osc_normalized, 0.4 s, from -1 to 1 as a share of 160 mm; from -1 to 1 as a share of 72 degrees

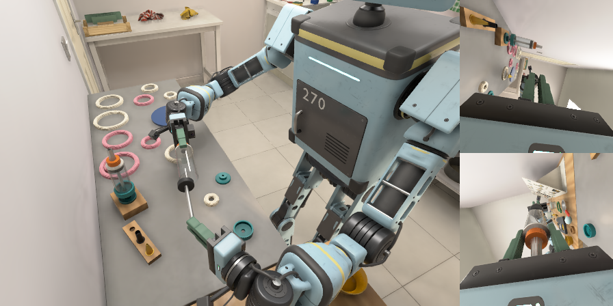R 493 -123 209, 26 97 0, 0 -1 -100, 48. L 569 112 207, 25 -97 0, 0 0 100, 8. Base. Camera 667 440 699, -38 -66 -65, -86 50 0

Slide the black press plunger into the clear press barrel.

[0.000, 0.000, 0.000, 0.000, 0.000, 0.000, 0.23, -0.066, -0.059, 0.020, 0.002, 0.000, -0.006, 0.99, 0.000, 0.000, 0.000]
